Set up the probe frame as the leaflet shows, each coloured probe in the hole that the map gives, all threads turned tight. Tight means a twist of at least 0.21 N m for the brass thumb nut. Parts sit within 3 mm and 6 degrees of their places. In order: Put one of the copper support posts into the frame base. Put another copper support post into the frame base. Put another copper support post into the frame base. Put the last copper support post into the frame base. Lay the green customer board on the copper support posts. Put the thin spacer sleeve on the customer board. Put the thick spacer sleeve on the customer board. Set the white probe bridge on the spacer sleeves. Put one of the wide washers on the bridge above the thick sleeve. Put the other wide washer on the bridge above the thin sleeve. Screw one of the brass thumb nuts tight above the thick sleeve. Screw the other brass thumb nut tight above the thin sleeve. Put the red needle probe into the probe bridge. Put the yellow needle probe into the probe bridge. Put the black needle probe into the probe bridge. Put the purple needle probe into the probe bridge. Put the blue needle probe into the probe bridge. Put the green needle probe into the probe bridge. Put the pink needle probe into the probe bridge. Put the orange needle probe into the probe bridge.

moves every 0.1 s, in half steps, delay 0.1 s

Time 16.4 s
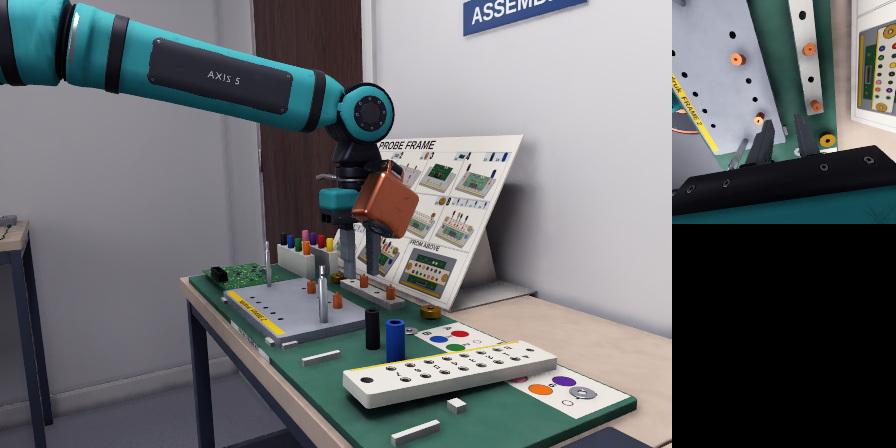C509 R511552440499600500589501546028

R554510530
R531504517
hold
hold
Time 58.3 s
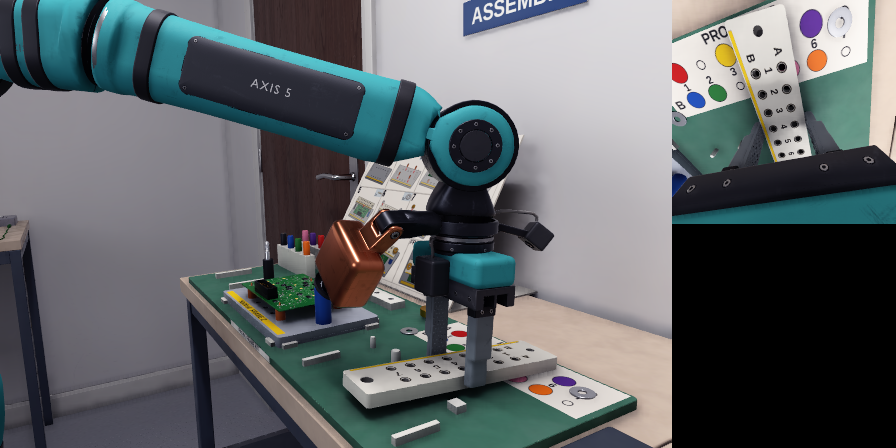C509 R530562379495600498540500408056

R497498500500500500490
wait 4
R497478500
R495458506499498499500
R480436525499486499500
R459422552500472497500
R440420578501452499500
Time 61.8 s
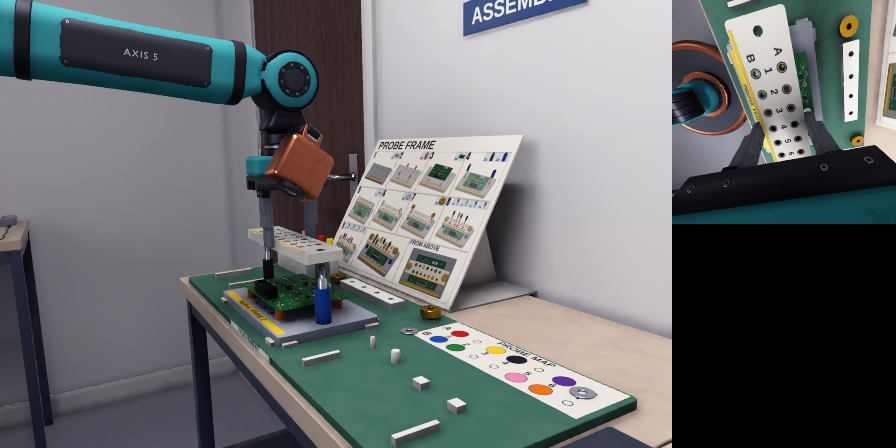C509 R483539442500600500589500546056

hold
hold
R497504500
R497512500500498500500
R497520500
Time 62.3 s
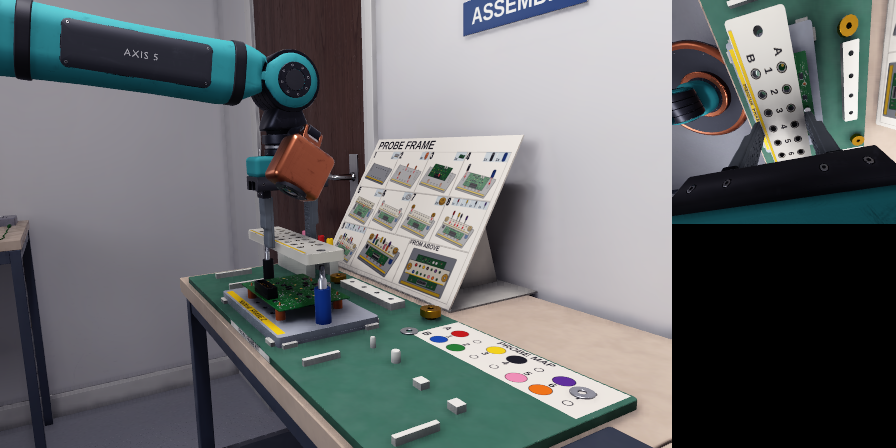C509 R483539442500600500589500546056

R499524499
R499530499
R499534499
R499532499
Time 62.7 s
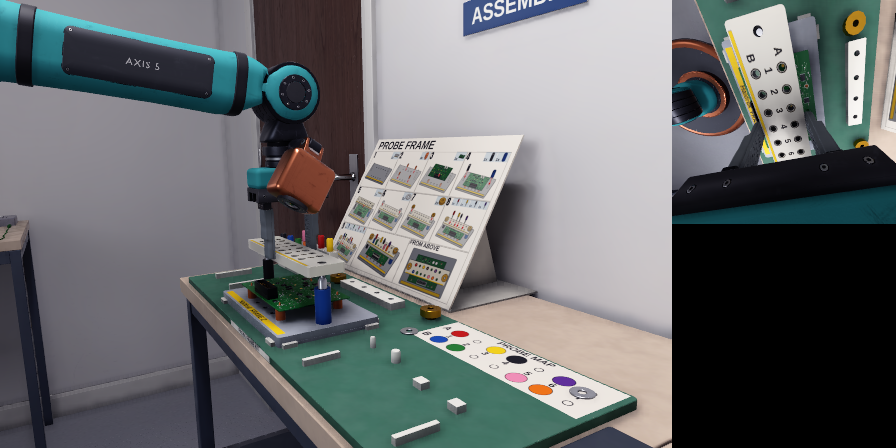C509 R483545442500600500588501547056

R499526499
R499516499
hold
R497500500
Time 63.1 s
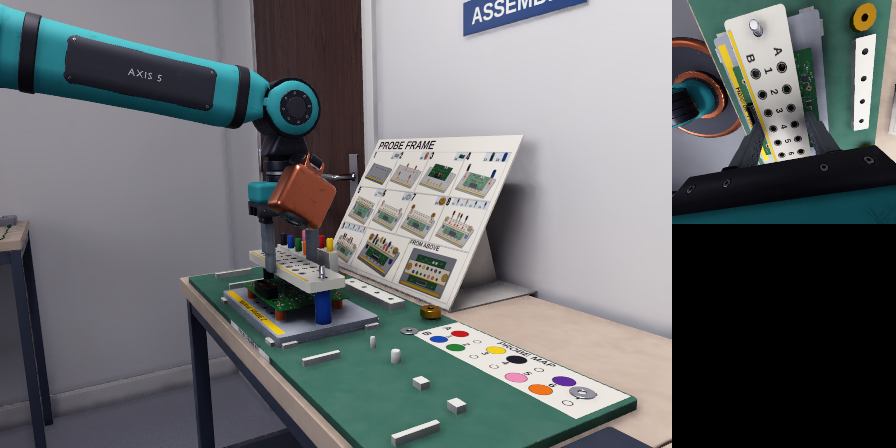C509 R483548442500600499589500547056

hold
hold
R497500500503500500514
hold
hold
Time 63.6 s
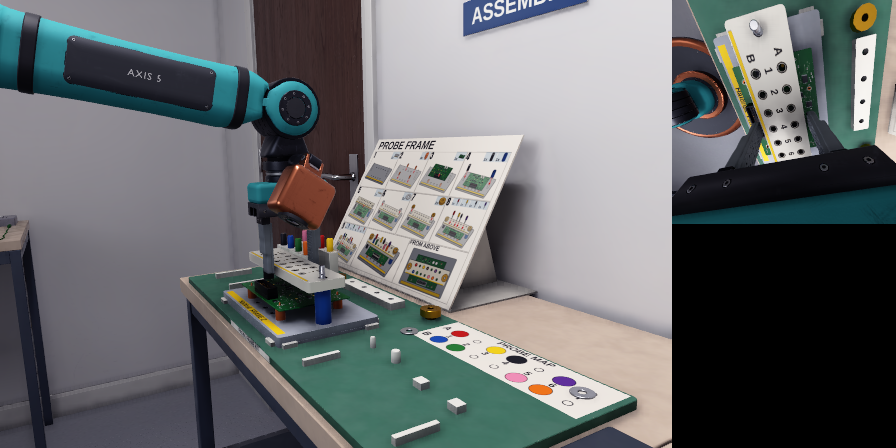C509 R483549442500600500589500547069

R499498499500500500500
hold
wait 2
R499478499
R501458496
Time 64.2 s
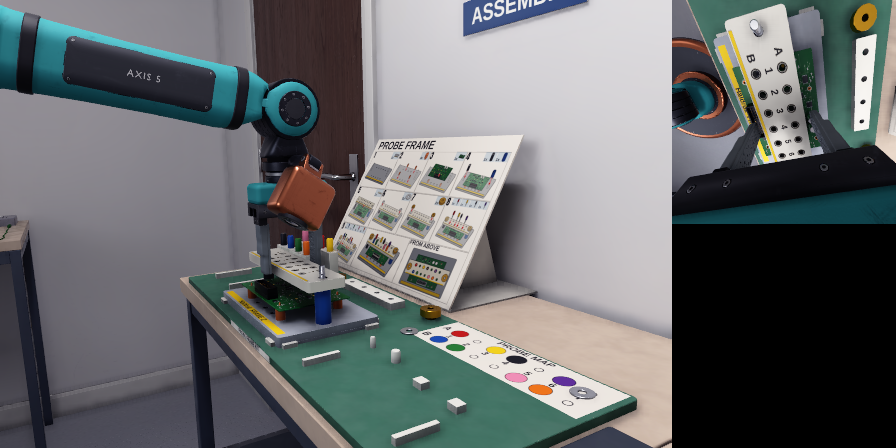C509 R483549442500600500589500547070

R520444478
R542444457
R573458431
R591474412500500500464
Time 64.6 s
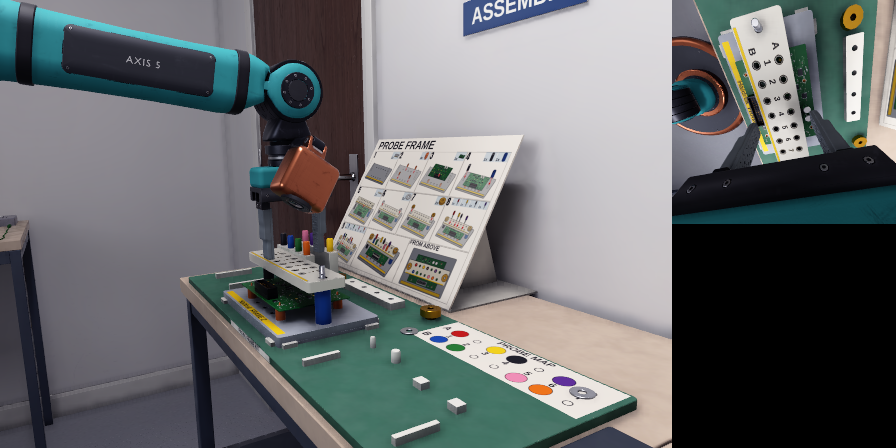C509 R485542439500600500588500547070

R604488400
R608498396
R610510394
R610522394
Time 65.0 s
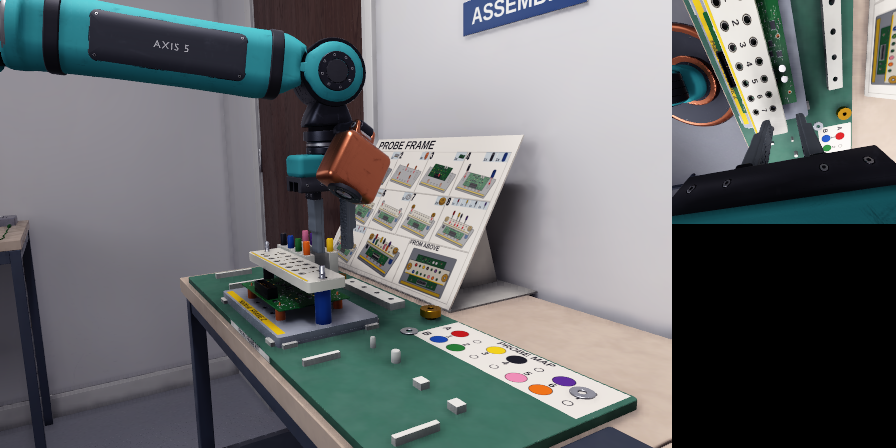C509 R503539423500600501588500547034

R607534394
R606540396
R604544397
R606546399
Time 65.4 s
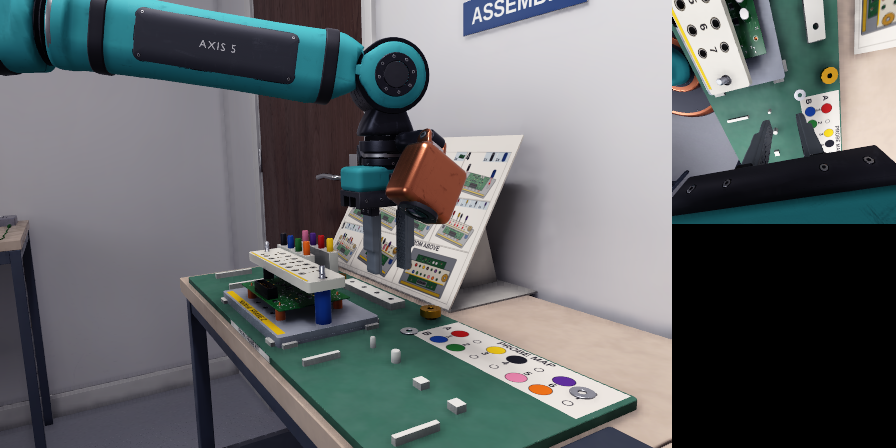C509 R518543409500600501588500547034

R606546399
R606546399
R606546399
R604546400
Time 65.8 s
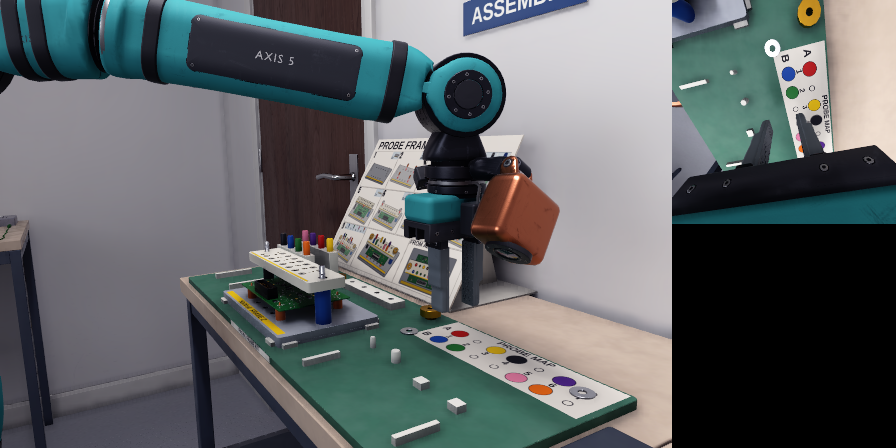C509 R536551392500600501588500547034

R599544406
R591540412
R573530431499502499500
R551520449
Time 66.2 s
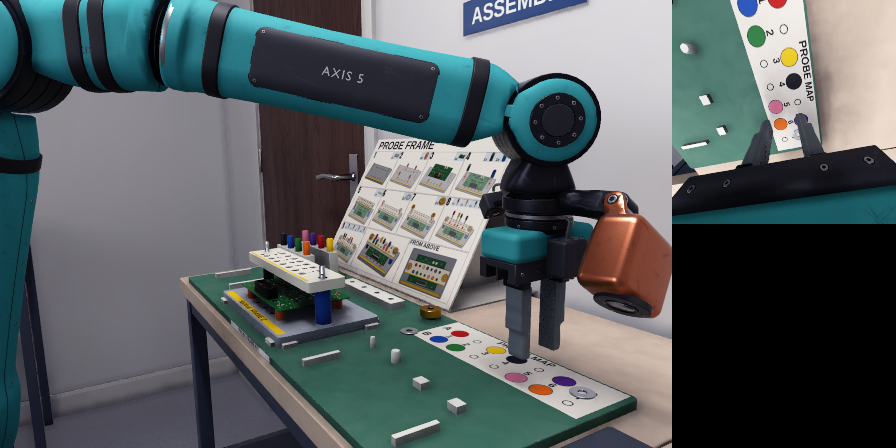C509 R552558377500600501588500547034

R528510472
R512504487
hold
hold
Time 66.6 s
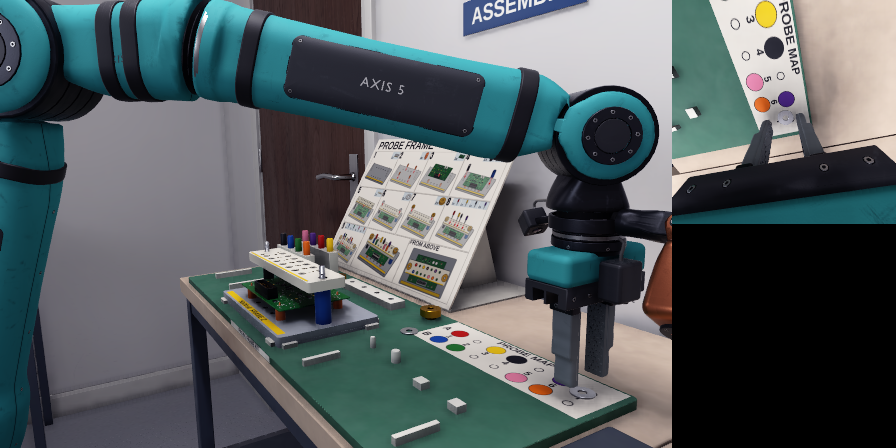C509 R559561370500600500589500546034

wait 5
R496496502
hold
hold
R499504501
R500514503
R500520503
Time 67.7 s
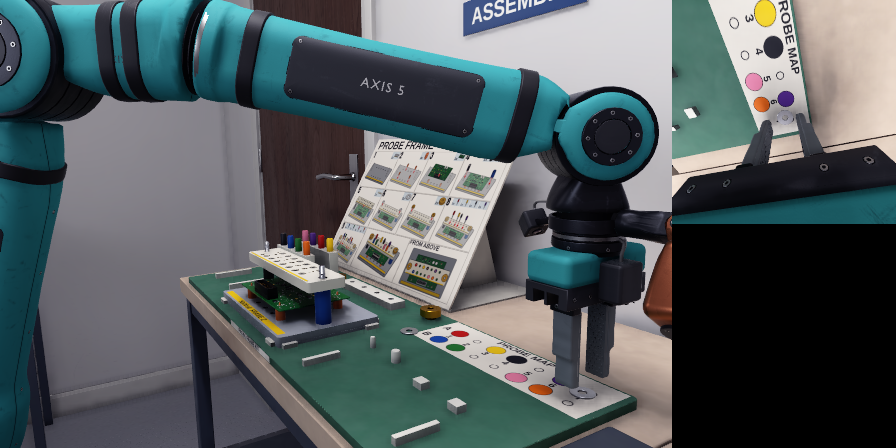C509 R559561370500600500589500546034

R500520503
R499514501
hold
hold
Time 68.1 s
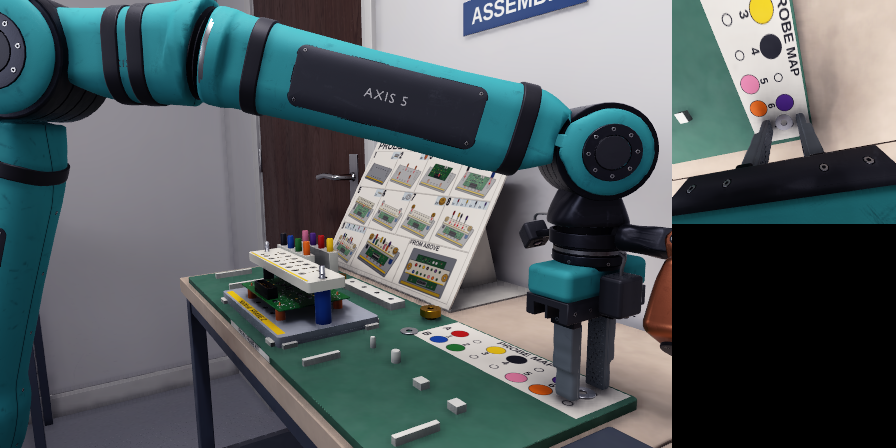C509 R559565371500600500589500546034

hold
R497498500500500500466
hold
hold
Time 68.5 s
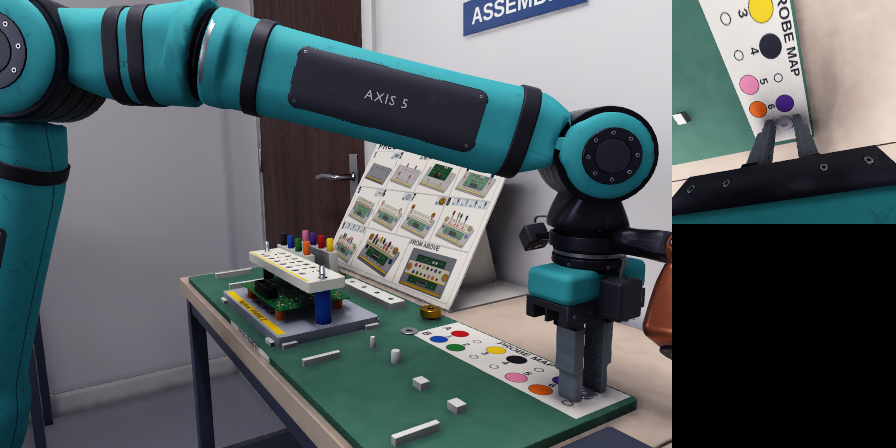C509 R559565371500600500589500546022

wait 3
R497478500
R493460505
R469444523
R440440545
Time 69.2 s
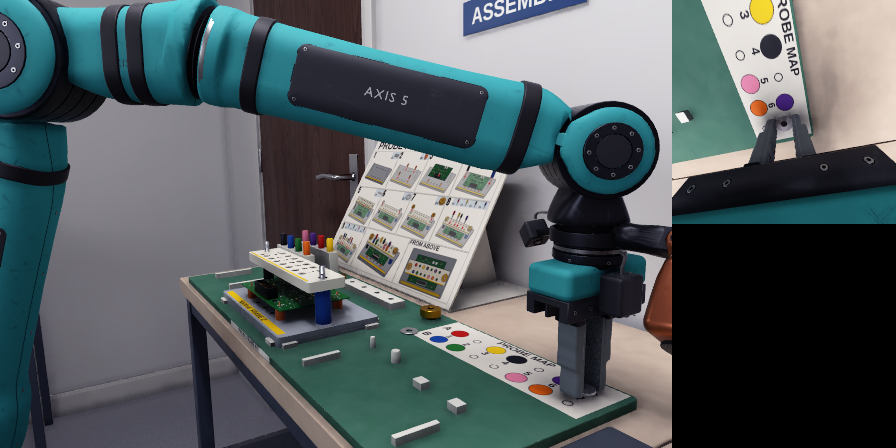C509 R559562371500600500589500546022

R410444567
R390450579
R384456586
R381458586
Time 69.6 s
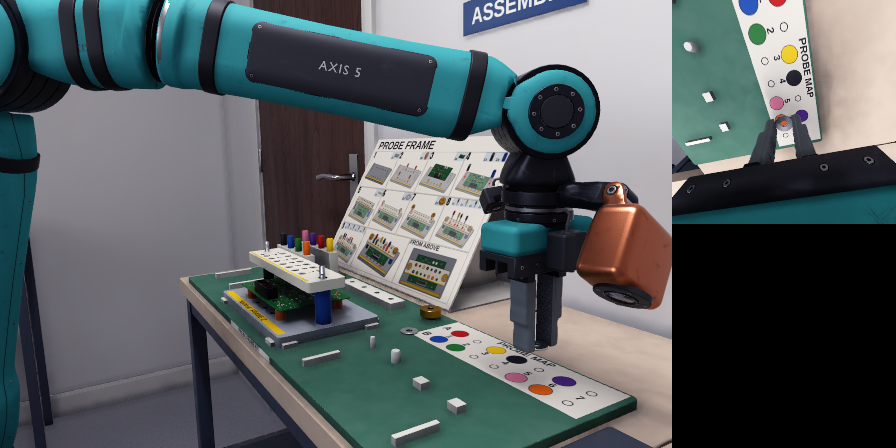C509 R548554380500600500589500546022

R380460588
R380460588
R380460588
R380460588
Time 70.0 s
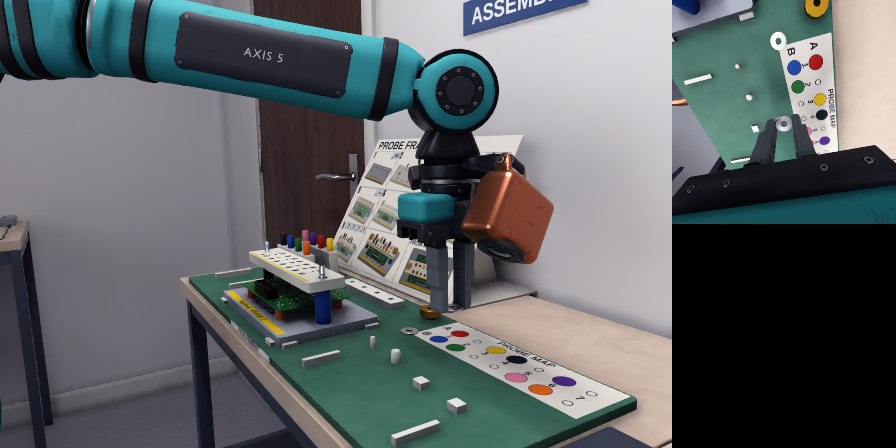C509 R527548395500600500589500546022

R380460588
R382460588
R388466582
R400474574
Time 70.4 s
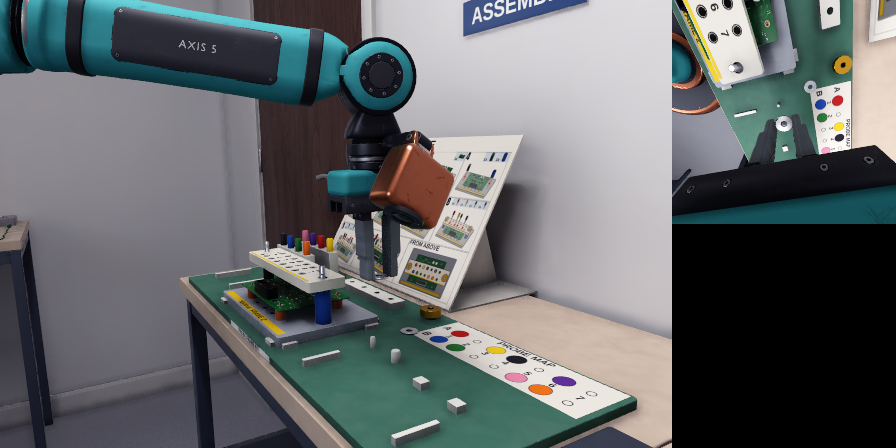C509 R508541409500600499589500546022

R421488558
R444500541
R467504524
hold
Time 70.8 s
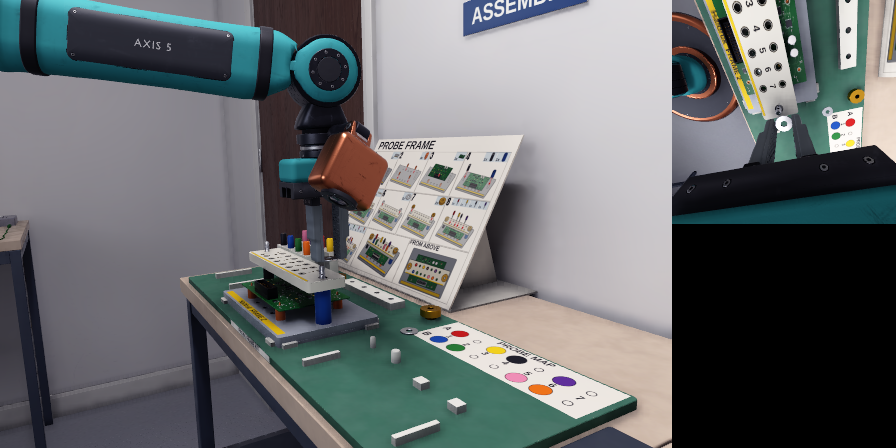C509 R496540418500600500589500546022

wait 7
R499498499
hold
hold
R499506499
R499512499
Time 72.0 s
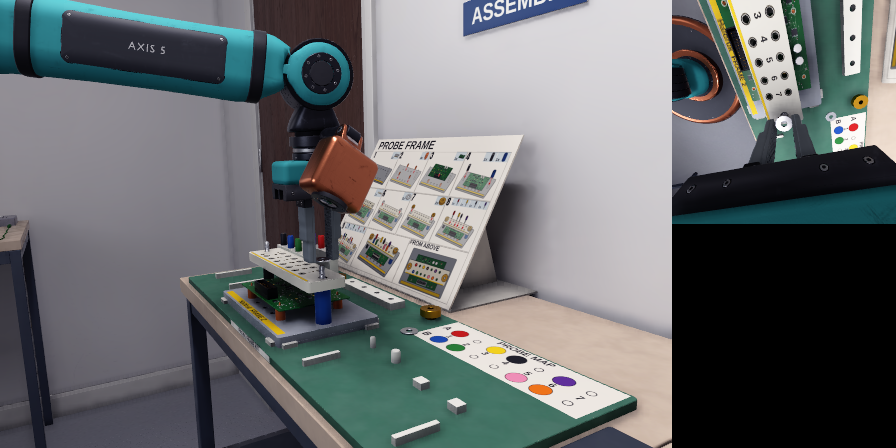C509 R495540419500600500589500546022

R497520500
R497522500
R497524500
R499522499
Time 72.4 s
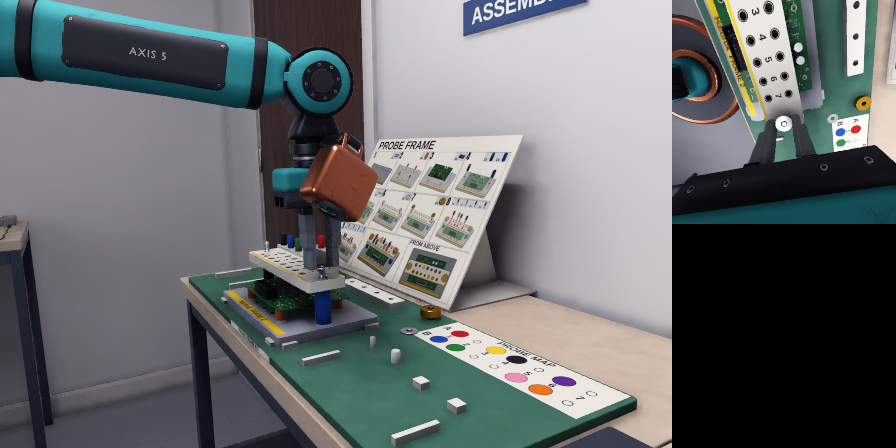C509 R495543419500600500589500546022

R499516499
hold
hold
hold
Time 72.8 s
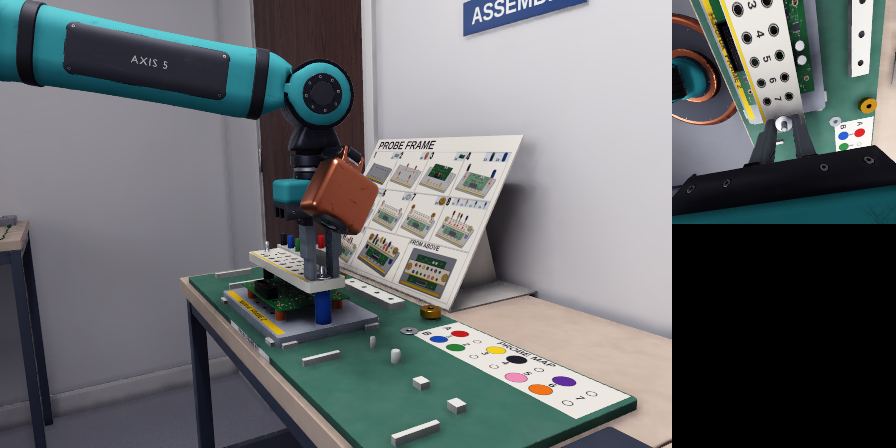C509 R495546419500600500589500546022

R497500500500500500512
hold
hold
hold
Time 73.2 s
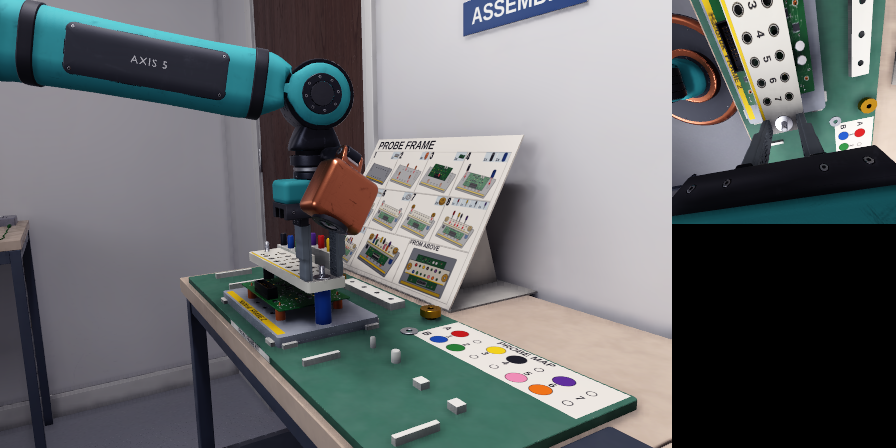C509 R495546419500600500589500546034

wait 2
R497480500
R500460500
R513444498
R534446496
R563474493
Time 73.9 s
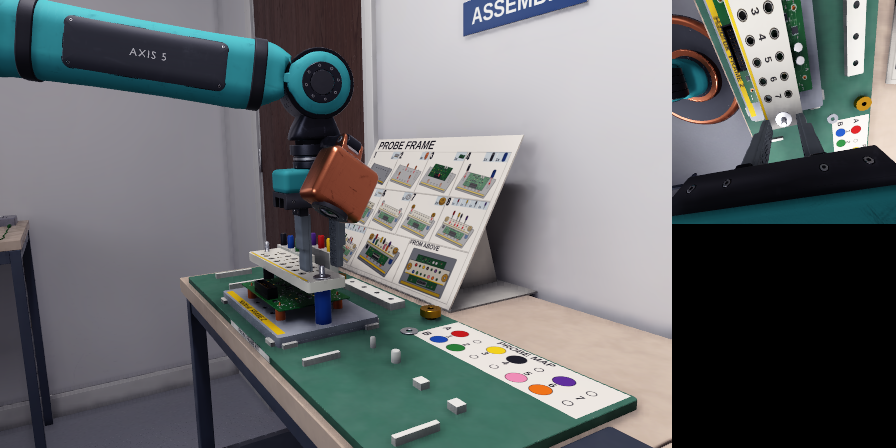C509 R495542419500600500589500546034

R587512490
R596554490
R594584488
R584598490
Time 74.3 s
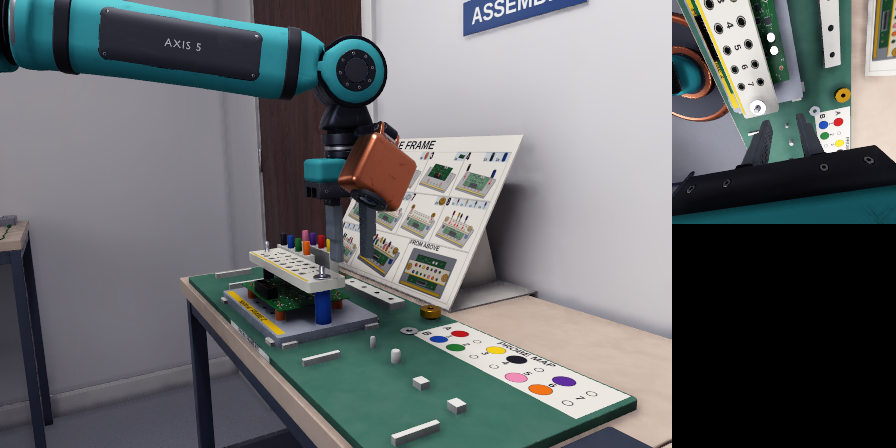C509 R509543418500600500589500546034

R575598492
R558580493
R541556494
R522530496
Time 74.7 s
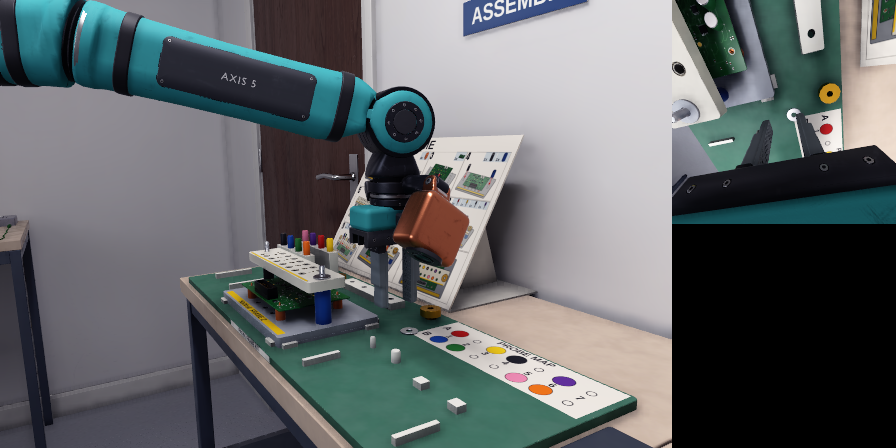C509 R521558416499600500589501546034

hold
R501504501
hold
hold
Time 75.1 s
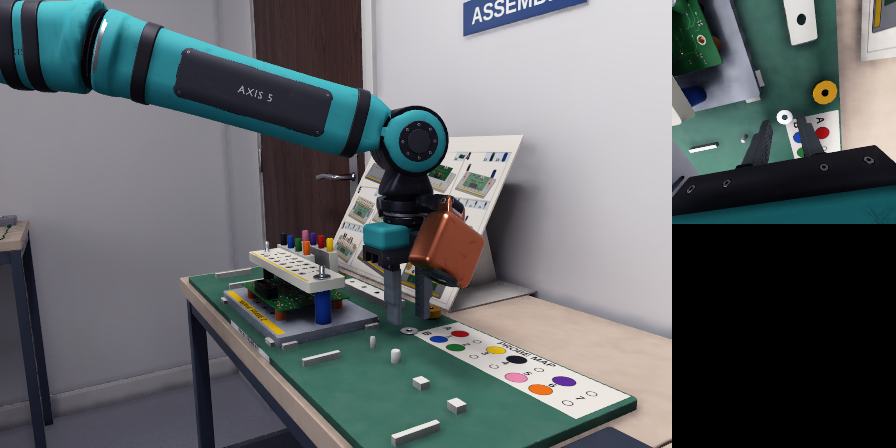C509 R523561416500600500589500546034

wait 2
R499506501
R499514501
R499520501
R499520501
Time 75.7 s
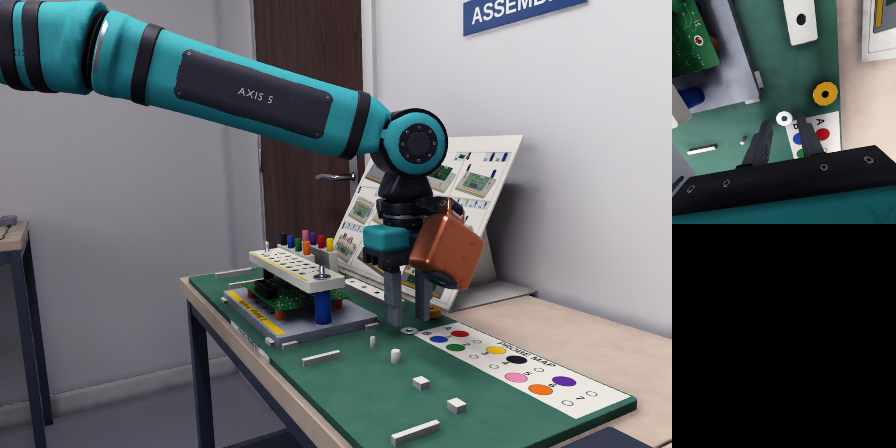C509 R523563416500600500589500546034

R499514501
hold
hold
R497498500
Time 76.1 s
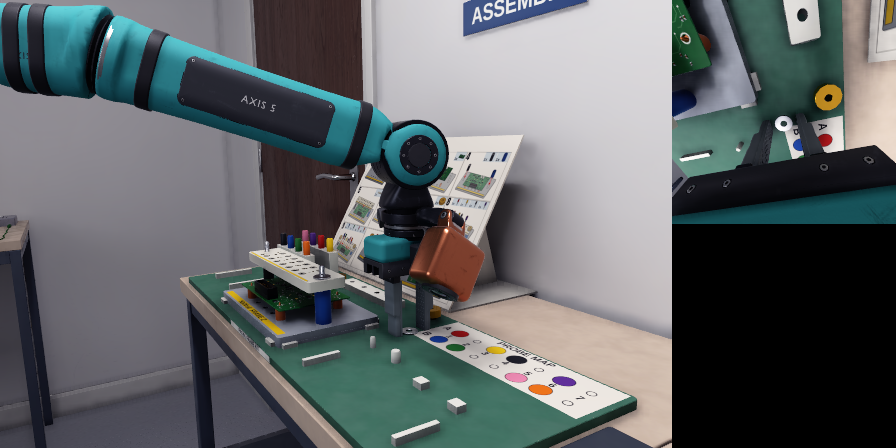C509 R523565417500600500589500546034

R497498500500500500466
hold
hold
hold
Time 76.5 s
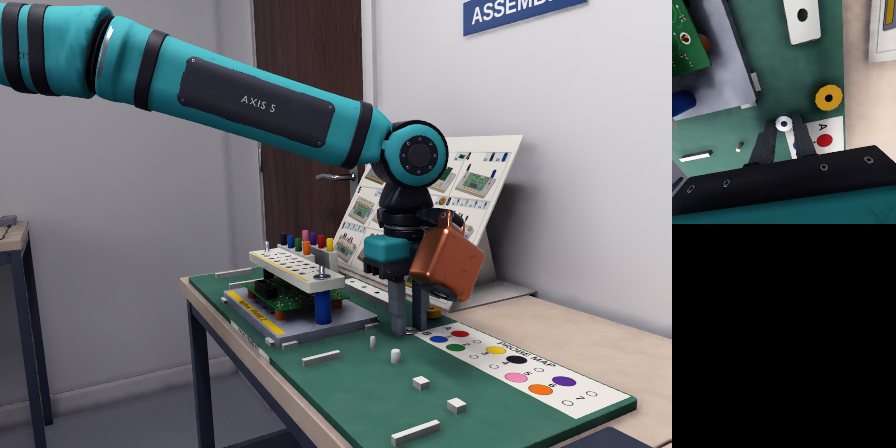C509 R523565417500600500589500546023

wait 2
R497480500
R496464502
R484450512
R469448526
R446446548
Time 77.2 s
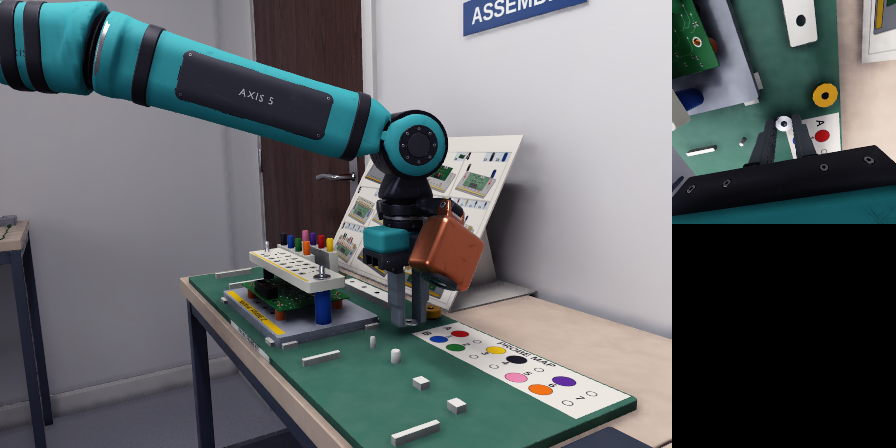C509 R522560417500600500589500546023

R427444569
R410442584
R404440588
R399442590
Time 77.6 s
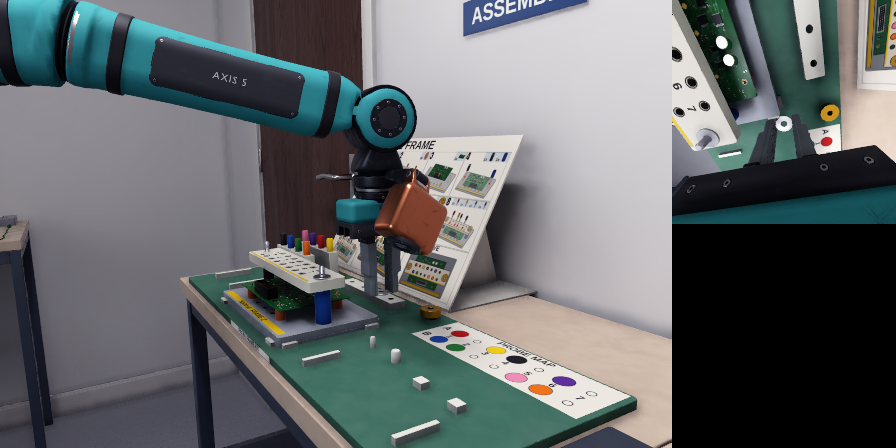C509 R513553426500600500589500546023

R398444591
R395454594
R394464596
R393472597
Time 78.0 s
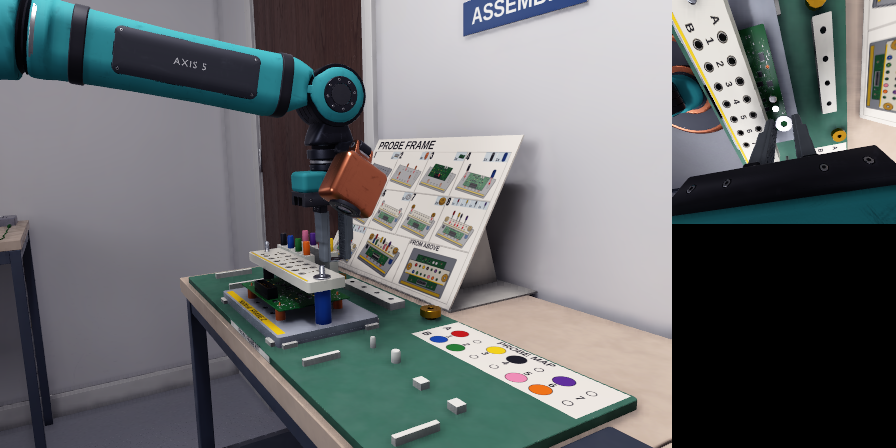C509 R497544441500600499589500546023

R393476597
R401480591
R412486579
R431496561
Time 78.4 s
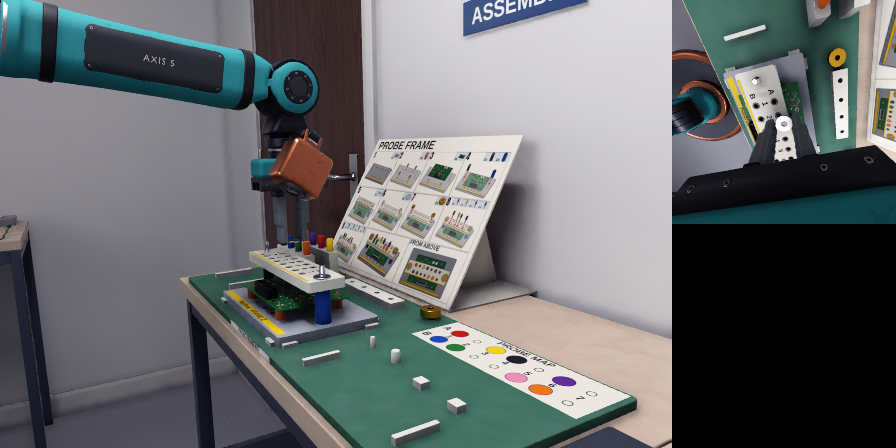C509 R479540458500600499589500546023

R450504543
R470506527
hold
hold
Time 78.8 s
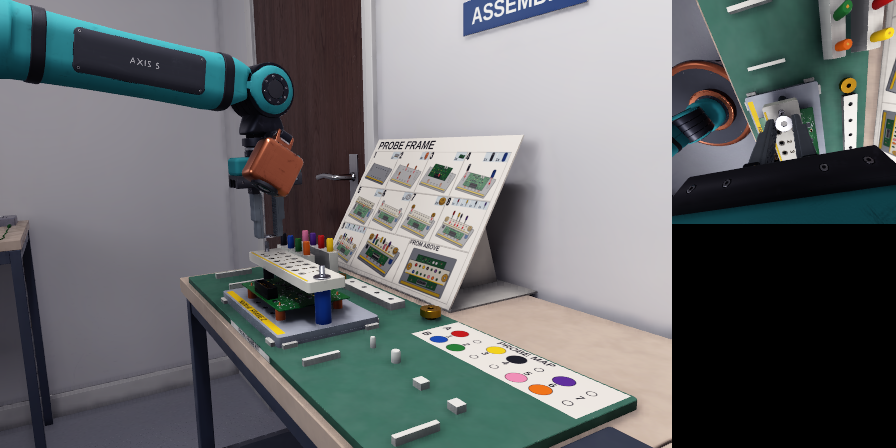C509 R471540465500600500589500546023

hold
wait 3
R499506499
R497514500
R497520500
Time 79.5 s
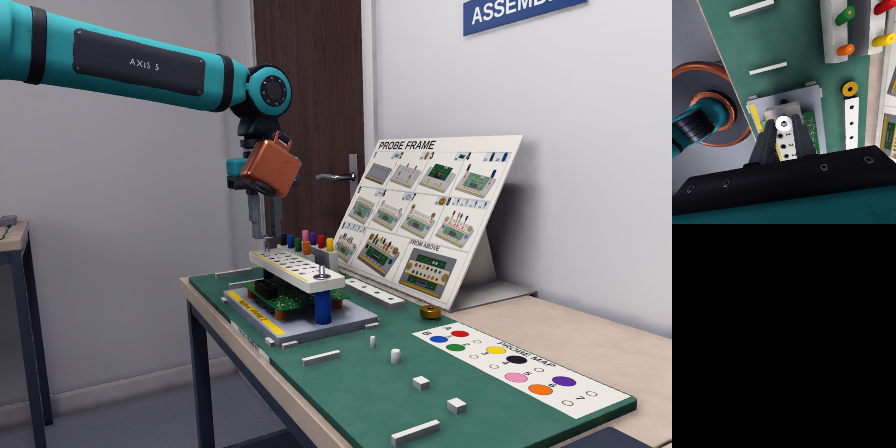C509 R471540465500600500589500546023

R499522499
R499524499
R499524499
R499516499
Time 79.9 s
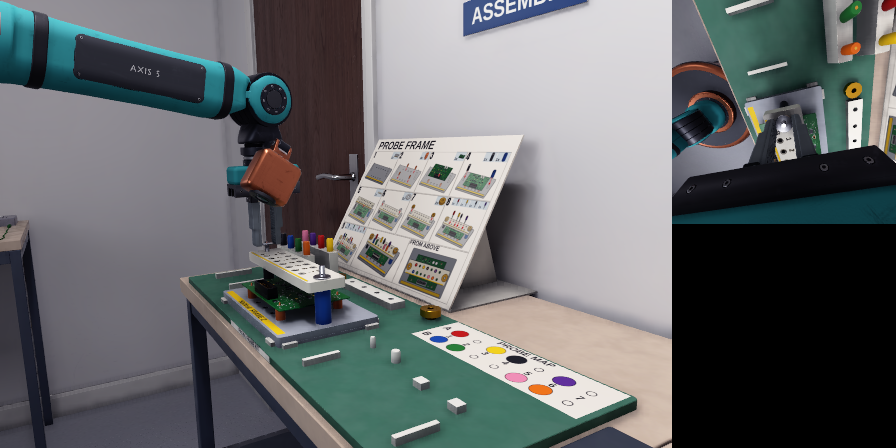C509 R471545465500600500589500546022

hold
hold
hold
R499500499500500500512
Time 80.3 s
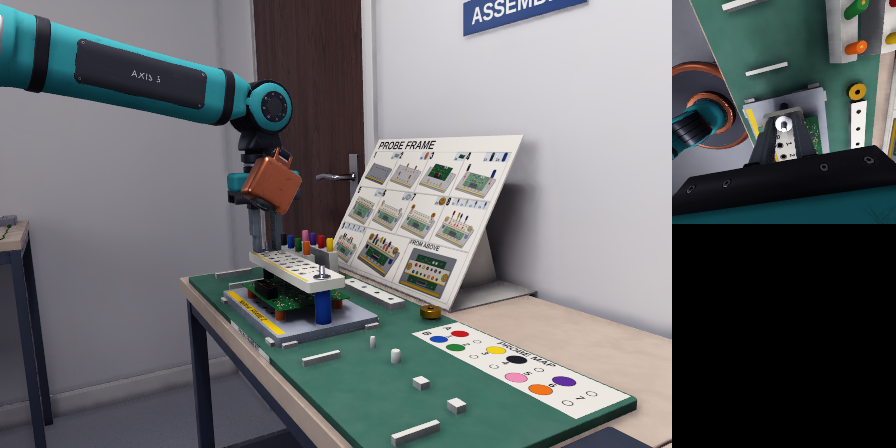C509 R471546465500600500589500546022

hold
hold
hold
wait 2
R499480499
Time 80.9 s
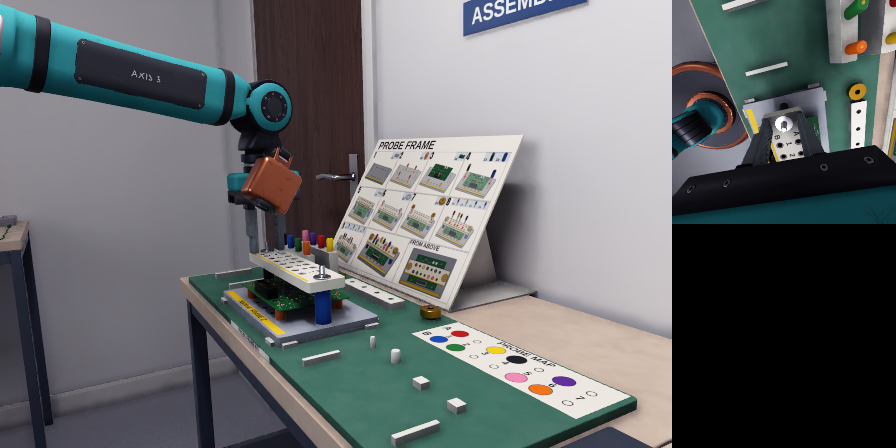C509 R471546465500600500589500546034

R500460500500496500500
R507444504500482500500
R516444509500462500500
R530464514500430500500
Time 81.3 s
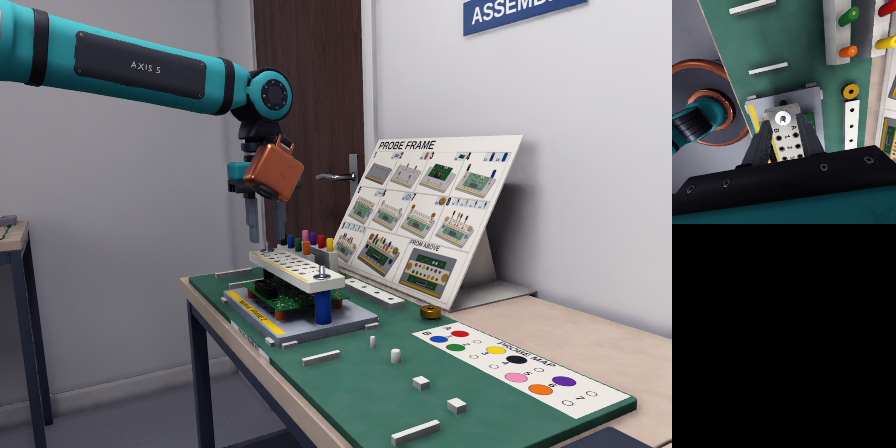C509 R471540466500600500587500550034

R539488519500398500508
R545508522500376500500
R545520522501364499500
R543526521501360499500
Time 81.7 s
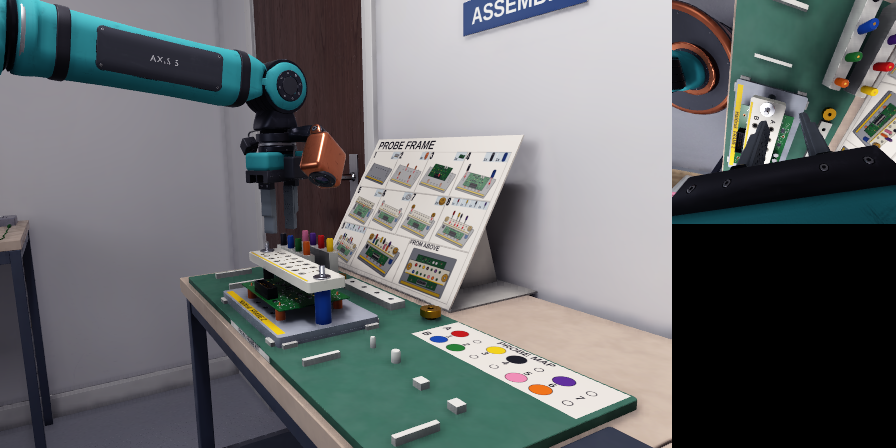C509 R479539469499600500539501592042

R542530519501358499500
R542534519501358499500
R541536521500358500500
R539536519500358500500
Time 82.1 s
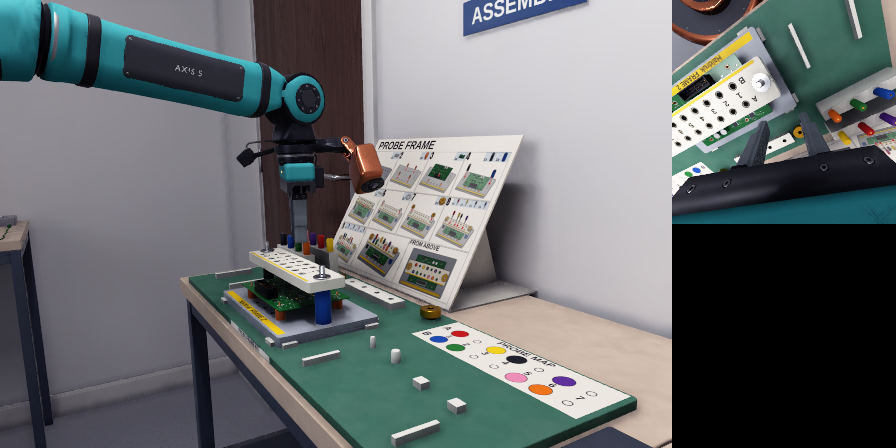C509 R486544473500600500462500592042

R542538519500358500500
R542538519501356499500
R545540519503358500500
R545540522501366501500
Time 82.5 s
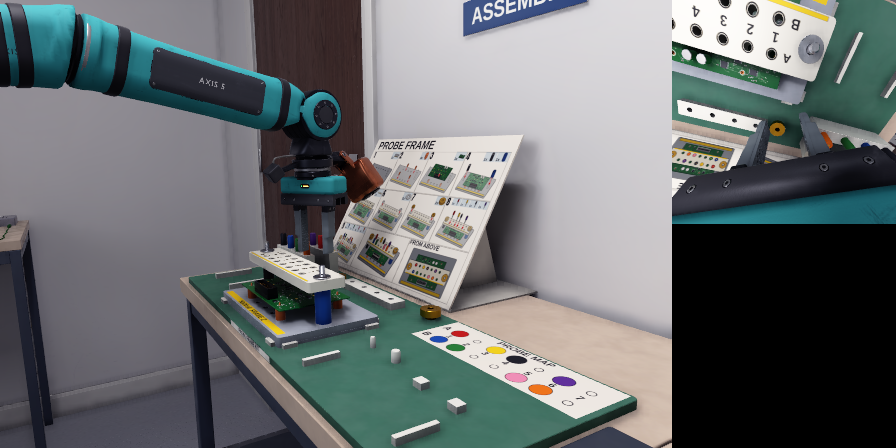C509 R492550476500600500411500546042

R543540521500378500500
R539534519500402500500
R530526514500428500500
R517516508500458500500
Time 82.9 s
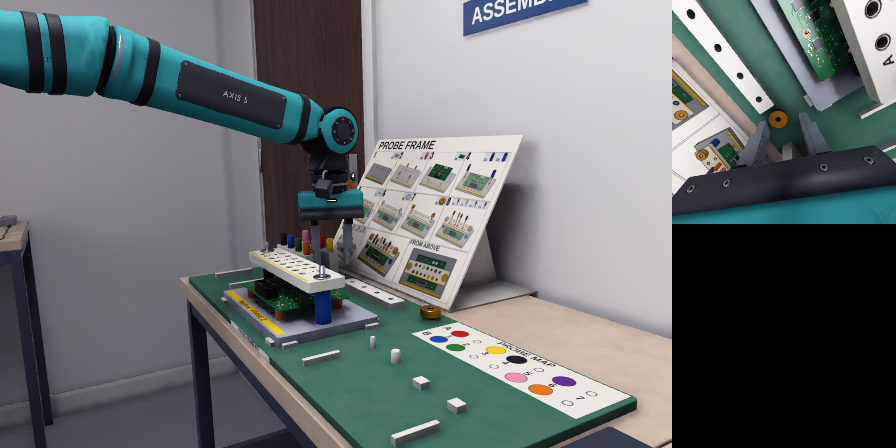C509 R499557479500600500401500483042

hold
R501502501501492499500
R500498500
hold
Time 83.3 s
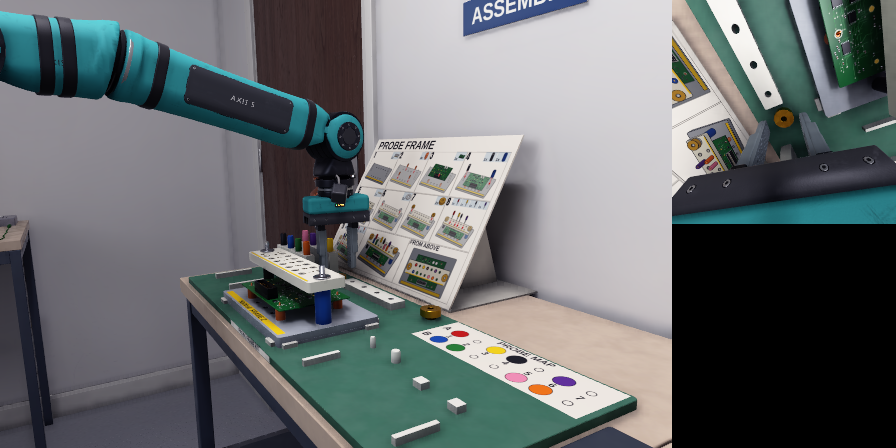C509 R500558480500600500405500470042

hold
hold
R499510499
R499522499
R499530499
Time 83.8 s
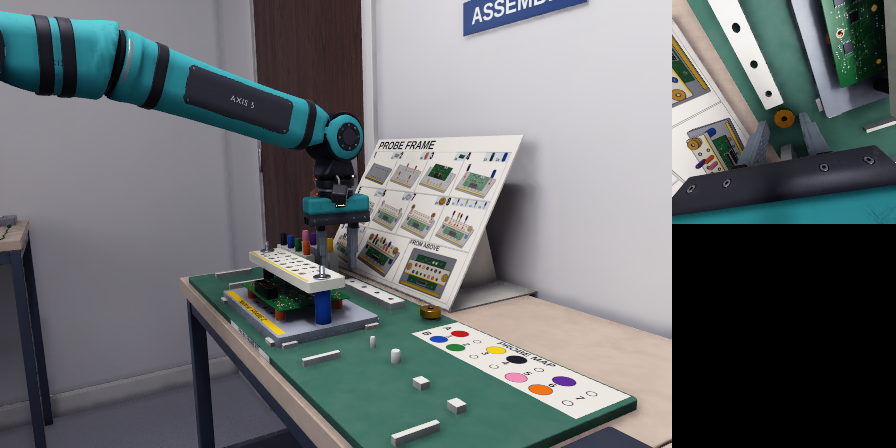C509 R500560480500600500405500470042

R499530499
R499520499
hold
hold
